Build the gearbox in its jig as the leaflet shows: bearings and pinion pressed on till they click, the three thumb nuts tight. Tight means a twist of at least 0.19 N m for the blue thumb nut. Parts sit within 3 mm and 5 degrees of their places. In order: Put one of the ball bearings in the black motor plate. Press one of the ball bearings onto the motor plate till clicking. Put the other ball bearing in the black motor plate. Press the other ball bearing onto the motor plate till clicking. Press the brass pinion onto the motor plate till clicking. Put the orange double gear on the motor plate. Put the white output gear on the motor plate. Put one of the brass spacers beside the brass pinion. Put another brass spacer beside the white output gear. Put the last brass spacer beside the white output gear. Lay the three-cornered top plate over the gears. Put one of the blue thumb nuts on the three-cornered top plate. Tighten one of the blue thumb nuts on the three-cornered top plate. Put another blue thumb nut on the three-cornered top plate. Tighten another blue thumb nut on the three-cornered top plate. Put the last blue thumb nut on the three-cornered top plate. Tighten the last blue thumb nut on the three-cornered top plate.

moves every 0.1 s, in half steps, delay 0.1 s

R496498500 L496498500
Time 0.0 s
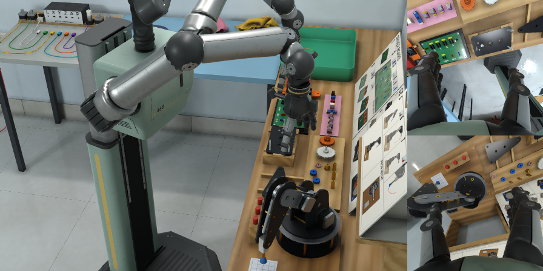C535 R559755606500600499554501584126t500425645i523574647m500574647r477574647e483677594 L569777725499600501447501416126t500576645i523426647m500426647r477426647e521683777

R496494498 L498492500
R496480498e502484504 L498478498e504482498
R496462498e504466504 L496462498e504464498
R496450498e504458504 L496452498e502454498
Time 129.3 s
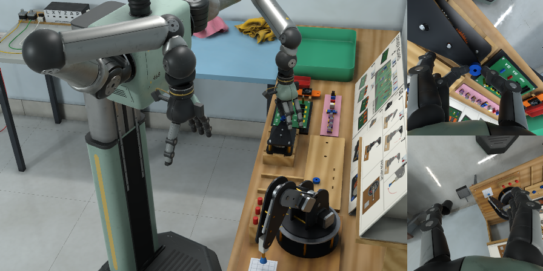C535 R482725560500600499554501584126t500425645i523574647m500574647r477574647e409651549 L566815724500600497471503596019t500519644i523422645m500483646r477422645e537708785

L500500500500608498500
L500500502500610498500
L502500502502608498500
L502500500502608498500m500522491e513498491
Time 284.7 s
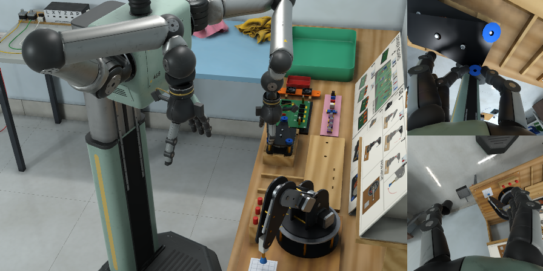C535 R482725560500600499554501584126t500425645i523574647m500574647r477574647e409651549 L550816692500600503503503400018t500519645i523422645m500483646r477415643e562710754

L498498500500536500500
L498498500498534500500
L498498500498522500500
hold
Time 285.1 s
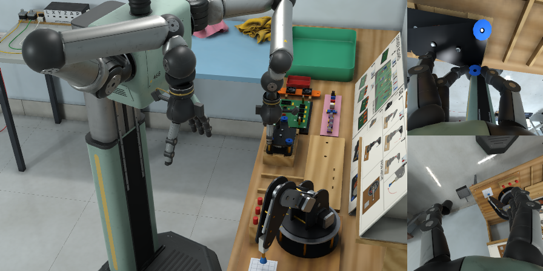C535 R482725560500600499554501584126t500425645i523574647m500574647r477574647e409651549 L550816692500600503480503402019t500519645i523422645m500483646r477415643e562710754

hold
Lt500484494m500524490r500497498
L498498498500500500500t500495498m500509497r500499499
Lt500501500m500500501r500499500
L500498500500504498500m500500499
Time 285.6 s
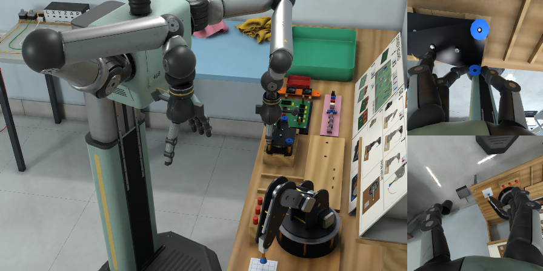C535 R482725560500600499554501584126t500425645i523574647m500574647r477574647e409651549 L549816692500600503478503402021t500519645i523422645m500481646r477417644e562710754

Lt500501500m500500499r500498499
Lt500501500m500500499
Lt500503500i500497499m500498500r500497498
Lt500507500i500490495m500494500r500493495
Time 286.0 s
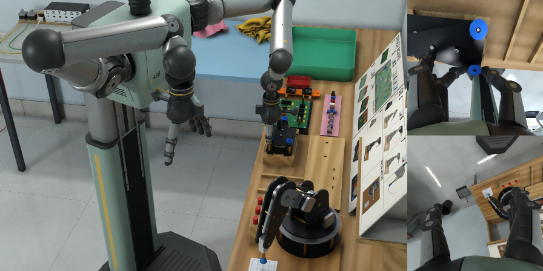C535 R482725560500600499554501584126t500425645i523574647m500574647r477574647e409651549 L550816692501600503476503403025t500521645i523422645m500479646r477415642e562710754

Lt500507500i500486492m500493500r500490493
Lt500505500i500486492m500495500r500492494
Li500487491m500498500r500487490
L496488500i500489492r500490492
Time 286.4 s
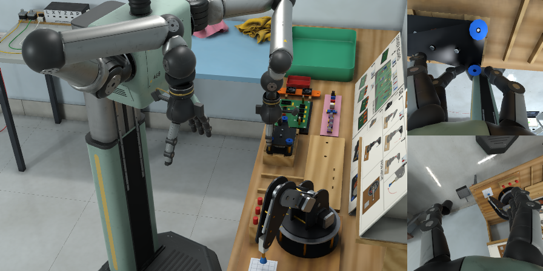C535 R482725560500600499554501584126t500425645i523574647m500574647r477574647e409651549 L550816692501600502476503403037t500528645i523407637m500473646r477409639e562710754

L496466500i500495496r500492494
L498442500i500493494
L498420502500502502500i500496496r500496497e497458510
L498406502r500496496e493446513
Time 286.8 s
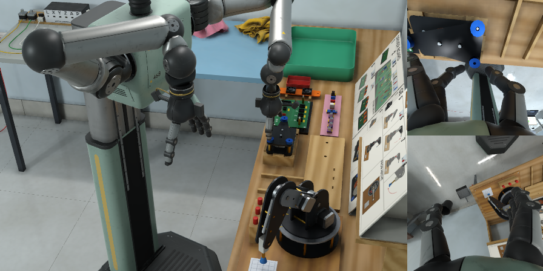C535 R482725560500600499554501584126t500425645i523574647m500574647r477574647e409651549 L550807692501600502476502403038t500528645i523399631m500473646r477401633e562707756

L498402500e494432505
L496414500i500499499r500496496e494436501
L496434500r500498498e494454501
L498456500e494470501
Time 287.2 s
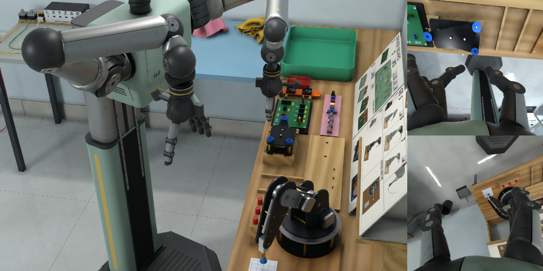C535 R481725560500600499554501584126t500425645i523574647m500574647r477574647e409650549 L550787692501600502476502403038t500528645i523398629m500473646r477401633e560694758

L500478500
hold
Lr500498498
hold
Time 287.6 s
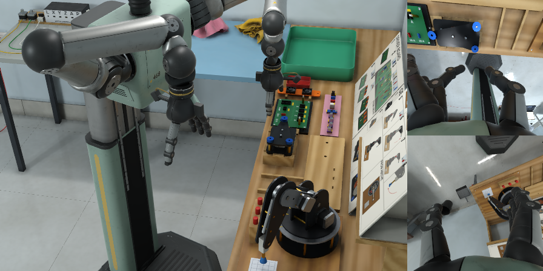C535 R482725560500600499554501584126t500425645i523574647m500574647r477574647e409651549 L550783692500600502476502403038t500528645i523398629m500473646r477403634e559690759

hold
hold
hold
hold
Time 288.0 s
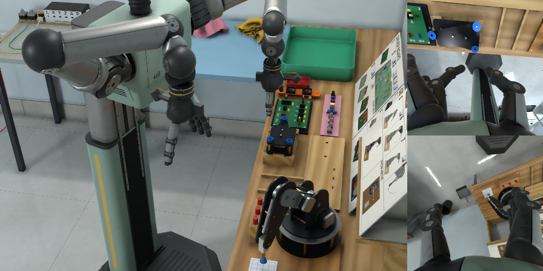C535 R482725560500600499554501584126t500425645i523574647m500574647r477574647e409651549 L550783692500600503476503403038t500528645i523398629m500473646r477404635e559690759

hold
hold
hold
hold
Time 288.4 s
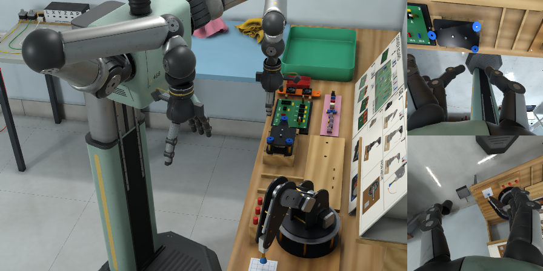C535 R482725560500600499554501584126t500425645i523574647m500574647r477574647e409651549 L550783692500600503476503403038t500528645i523398629m500473646r477405635e559690759

done
